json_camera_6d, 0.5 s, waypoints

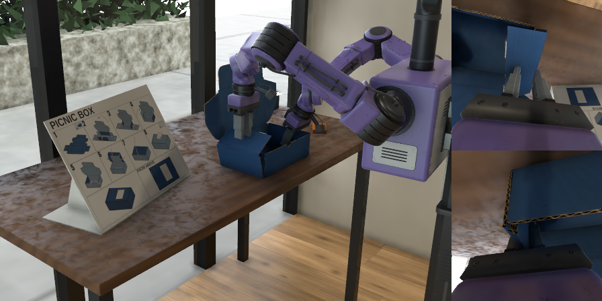R 206 -28 1920, -32 74 59, -64 29 -71, 13. L 52 -52 1709, -1 94 35, -64 26 -73, 27. Base. Camera 671, 0 -94 -35
{"right": {"position": [0.206, -0.028, 1.920], "rotation": [0.698, 0.610, -0.375, -0.638, 0.292, -0.712], "gripper": 0.013}, "left": {"position": [0.052, -0.052, 1.709], "rotation": [0.771, 0.228, -0.595, -0.637, 0.260, -0.726], "gripper": 0.027}, "base": [0.000, 0.000, 0.000]}

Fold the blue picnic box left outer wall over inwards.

{"right": {"position": [0.206, -0.027, 1.921], "rotation": [0.704, 0.605, -0.371, -0.638, 0.312, -0.704], "gripper": 0.000}, "left": {"position": [0.051, 0.010, 1.736], "rotation": [0.767, 0.328, -0.552, -0.635, 0.264, -0.726], "gripper": 0.046}, "base": [0.000, 0.000, 0.000]}
